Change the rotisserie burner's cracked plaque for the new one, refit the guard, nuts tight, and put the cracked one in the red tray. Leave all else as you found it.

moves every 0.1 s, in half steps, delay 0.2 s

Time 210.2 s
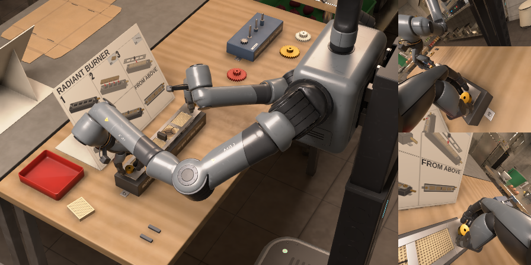C543 R494845647500600500490500599030t517523623i526570624m506570625r487540566e580822645 L450845574500600500415500447030t516477624i526431624m506431624r487460566e498792514

Rt500499500i500496500m500494500 Lt500501500i500504500m500504500
R501500502i500496500m500499500 Li500504500m500504500
Ri500496500 Li500504500m500502500
Ri500495500 Li500504500m500499500
Ri500495500 Li500504500
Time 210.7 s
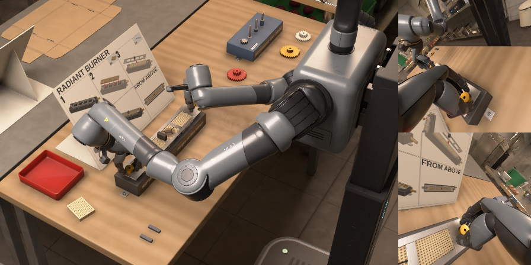C543 R494845648500600500490500599021t517525624i525563625m506564625r487540566e580822645 L450845574501600500415500447022t516475624i525437624m506437625r487460566e498792514

Rt500505499i500499499m500497499 Lt501493499i500501499m500502499
Rt500509498i500497498m500495498r500501498 Lt501489498i500503499m500505499r500500497
Rt501512497i500496498m500494497r500500497 Lt501491498i500502499
R502500499500496500500m500494498 L500500500500494500500t501492498i500504499r500500497
R502498499500464500500i500495499r500500497 L500500500500464500500t501491498m500505498r500500497
R501498497500424500500r500500497 L501500502500428500500t501489498i500505499r500500497
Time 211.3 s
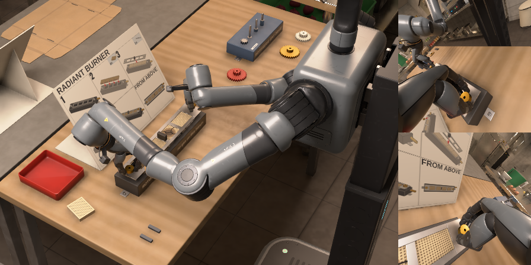C543 R494845647500600500489500599018t517527623i525561624m506563624r487540564e580822645 L450845574501600500416500446019t517473623i525438625m506437625r487460564e498792514

R503498497500404500500t500511498r500500497 L503500501500408500500i500506498m500506497r500500497
R503500497500402500500t500512497i500494498m500494497r500500497e564492583 L500500500502404499500t501487497r500500497
R503500497500400500500t500513497i499492498m500492497 L500500500503404501500t502485496i499507498m500507497
R503500497500400500500t500514496i499492497r500501497 L498500501501404502500m500508497r500499497
R502498499498400501500 L497500499500404500500t502485496
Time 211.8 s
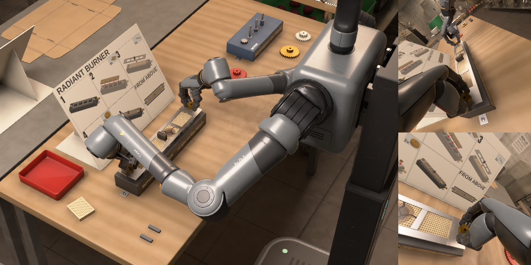C543 R494845647501600501419500559017t517528623i525561624m506563625r487540560e595822664 L450846574501600500480500402018t516473623i525439624m506437624r487460559e511796497

R502500499498400501500 L497498499502404499500e557524466
R502500499500400500500r500501499 L498500501503404501500r500499499
R502498499500400500500 L498500501501404502500
R501498502497400499500 L498500501500404500500e544560530
R501500502497400499500 L497500499500404500500
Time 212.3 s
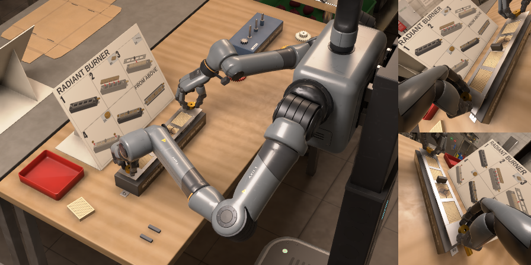C543 R495845646500600501404501471017t516528623i525561624m506563625r487542557e601810683 L449846574500600500564500423018t516472623i525439625m506437624r487458557e525804490

R501498502498400501500 L497500499498404501500
R501498502497402499500 L497500499498404501500
R499498503499402498500 L497500499500404500500
R498498501499400498500 L497500499500404500500
R498498501499398498500 L498500501497404499500
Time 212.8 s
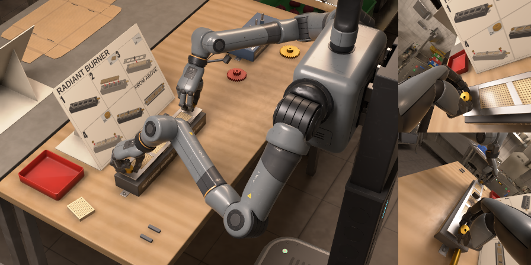C543 R495845647500600501456501410017t516528623i525561624m506563625r487542557e591798691 L449845574500600501600500493018t516472623i525439625m506438624r487458557e531817503

R498498501499404498500 L498502501497406499500e475516597
R497498499499438498500 L498502501499410498500
R499498498499476498500 L499500498499414498500
L500498500499438498500e493500582
L501500502497472499500
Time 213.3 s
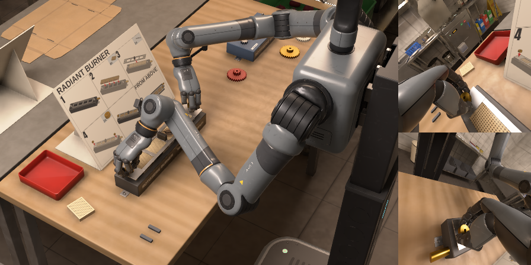C543 R495845647500600500529500404017t517528623i525561624m506562625r487542557e570791685 L448845574499600501563500577018t516473623i525439625m506438624r487458557e526823532

R499498498500500500500t501510498i500496499m500494497r500501499
hold
Rt502511497 Lt502490498i500505498m500505498r500499500
Rt501514496i500495498m500493497 L500498500
R500496500t501516496i500494498 L500496500
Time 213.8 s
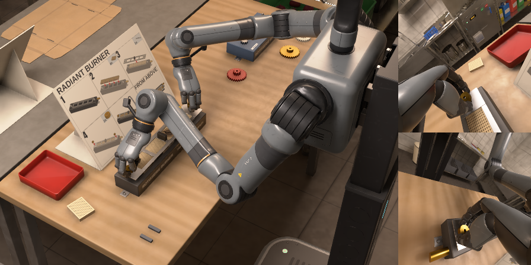C543 R495845647500600500529500404018t517527623i525561624m506562624r486543556e570791685 L448845574499600500553501585018t516473623i525439625m506438624r486458557e527823538

R500494500t500510498i500496499m500495498 L500494500e505502511
R500492500 L500492500e507502515
R500492500 L500494500e505502511
hold
hold
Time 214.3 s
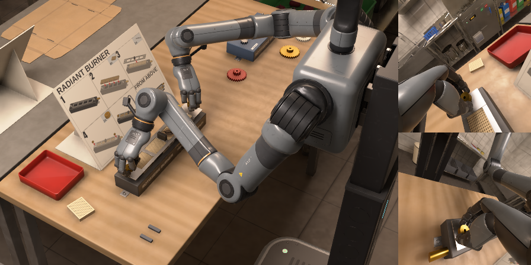C543 R495844647500600500530500404018t517527623i525561624m506562624r486543556e570790685 L448844574499600500553501584018t517473624i525439624m506438624r486457557e527824540

L500498500
R500490500 L500486500e505500515
R503480501 L501476497500502500500e511504526
R510478508500508500500 L509478487500512500500e519508503
R521484517500516500500 L516484471500522500500
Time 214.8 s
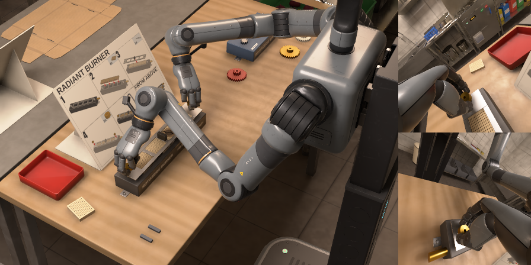C543 R495842647500600500529500404018t517527623i525561624m506562624r486543556e570790685 L448842574499600500554501584019t517473624i525439624m506438624r486457557e528824541

R530488524500524500500 L521490458500530500500t501488497
R539492528500528500500 L522494451500534500500t501487496m500506497
R543496533500528500500 L524498450500534500500t501485496i500507498m500507497
R542500536500530500500t501512497m500494498 L524500450500534500500t501485496
R540508535500532500500t501514496i500495498m500493497 L524504450500534500500
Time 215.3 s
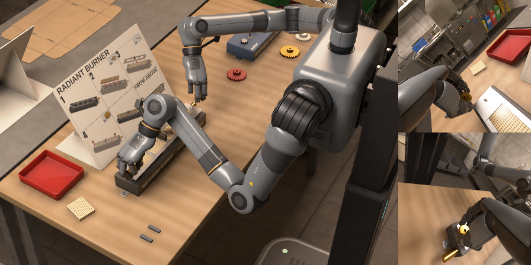C543 R504839654500600500508500400018t517527623i525561624m506562624r486543556e584790693 L453839563499600500575500566018t517473623i525439624m506438624r486457557e537827529

R539516533500530500500t501515496i500494498m500492497 L523508453500534500500
R535524528500530500500 L521520458500534500500
R528534523500530500500 L516532462500534500500e549490434
R521544517500530500500 L512542473500534500500e545486438
R514550511500530500500t501510497i500496499m500494497 L509548481500534500500
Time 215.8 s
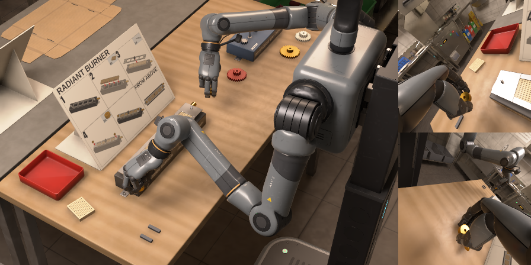C543 R513844662500600500479500402017t517528623i525561624m506562625r486543556e602791698 L459843551500600500592500539018t516473623i525439624m506438624r486457557e551827511

R508552507500530500500 L506550489500534500500
R504550505500530500500 L504552494501532502500
R503546501498526501500t501512498m500493498 L501552497501532502500
R502540499498522501500t501513497i500495499 L499548498500530500500
R500532500500514500500t501512498 L499536498500518500500
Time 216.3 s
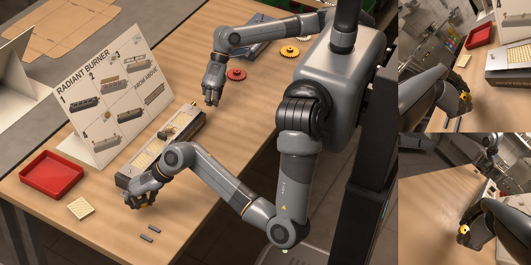C543 R516856664500600500455500411018t517528623i525561624m506563624r486543556e610795696 L461856548500600500599500511018t516473623i525439624m506438624r486457557e558824502

R500522500t501510497i500496499m500493497 L500524500
R501512502 L500512500500502500500t501488497i500506498
Lt500490498i500505498m500506498
Lt501490498
hold
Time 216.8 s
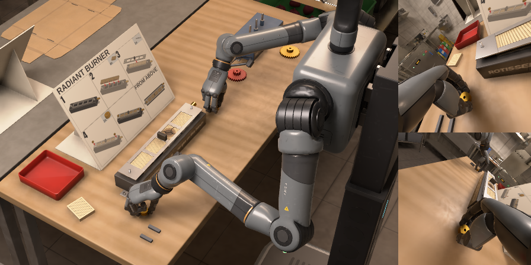C543 R516863664500600499448500415018t517528623i525561625m506563625r486543556e612798695 L460863548500600500600500499018t516473623i525439624m506438624r486457557e560822498

Rt500508498i500497499m500495498 Lt501492498i500504499m500504498
Rt500503500i500499500m500498500 Lt500497500i500501500m500501500
R500498500t500499500i500501500m500501500 Lt500501500i500499500m500499500
Rt500499500i500502500m500501500 Li500499500m500499500
R499498498t500498500i500502500m500502500 L500500500t500502500i500498500m500498500
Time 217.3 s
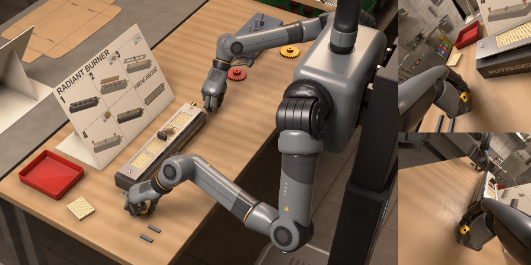C543 R516863664500600500448500415019t517527623i525562625m506563625r486543556e612798695 L460862548500600500600500499019t516473624i525438624m506437625r486457557e560822498

Rt500498500i500503500m500502500 Lt500503500i500498500m500498500
R500496500t500495500i501507500m500507500r500499502 Lt500507500i501493500m500493500r500501501
R500490500i501507500r500499505 Lt500513500i501487500m500488500r500501505
R500484500t500498500r500498508 L502498499t501520499i502483500m500484499
R502478499t500501500r500498507 L502496499t501520499i502484500m500484500r500501505
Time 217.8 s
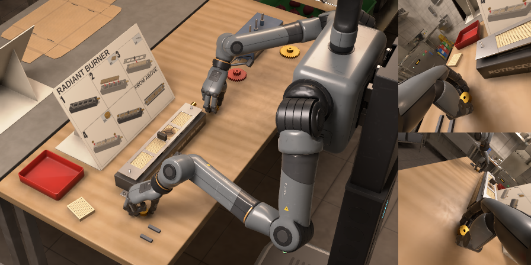C543 R516862664500600500448500415028t517523623i525567625m506568625r487542557e612798695 L460862548500600500600500499029t516478623i525433624m506431625r486457557e560822498

R500470500t500501500r500499505 L500494500t500509500m500490500r500501505
R497446497r500500503 L498492501t500500501
R491426491 L498488501i500498500r500501503
R483422477 L500482500500504500500t500497500r500501502
R473430464 L502476499500508500500
